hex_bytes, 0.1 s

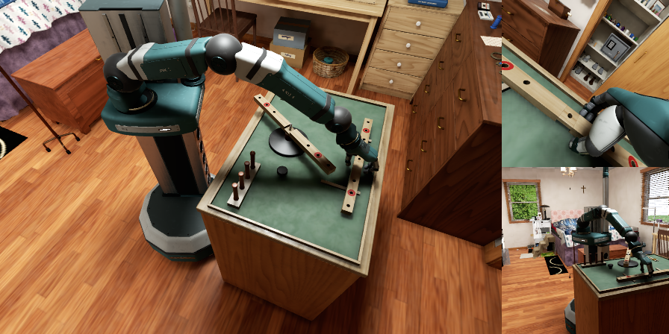R 357 734 565, 3 99 12, 92 1 -39, 44, tips 15 17 124, 24 76 126, 6 77 126. Base. Camera 767, -1 79 61, 100 1 0

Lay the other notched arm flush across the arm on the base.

80080080080080080091F7FF8288008007D98008007D9800800800800
